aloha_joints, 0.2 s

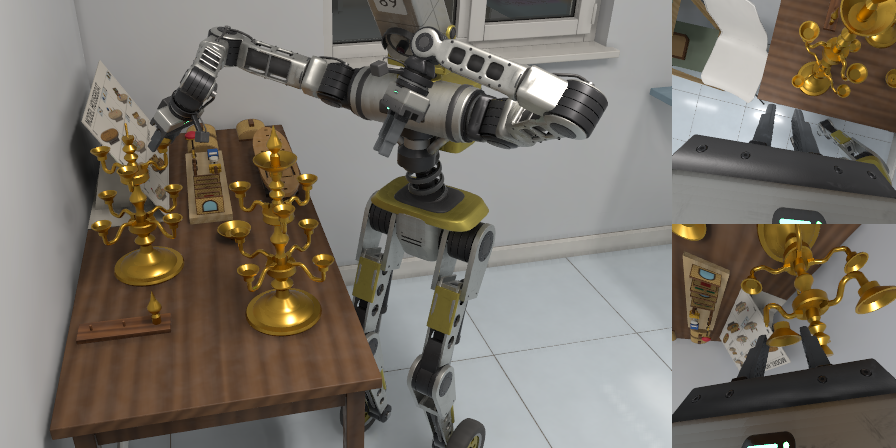R joints 128 64 -122 106 -109 109 -63, 423 -455 1116, 5 -64 -77, 100 8 0, 44. L joints 124 45 -78 129 -74 89 47, 337 96 1208, 44 -19 -88, -63 -77 -15, 24. Torso joints 440. Base. Camera 1382 759 1743, -70 -52 -50, -59 81 -1
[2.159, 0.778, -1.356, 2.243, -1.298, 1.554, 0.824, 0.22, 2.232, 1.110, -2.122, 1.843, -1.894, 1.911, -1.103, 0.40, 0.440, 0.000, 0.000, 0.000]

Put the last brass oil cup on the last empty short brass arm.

[2.159, 0.779, -1.356, 2.244, -1.298, 1.555, 0.824, 0.22, 2.272, 1.213, -2.143, 1.922, -1.977, 1.936, -1.145, 0.31, 0.440, 0.000, 0.000, 0.000]
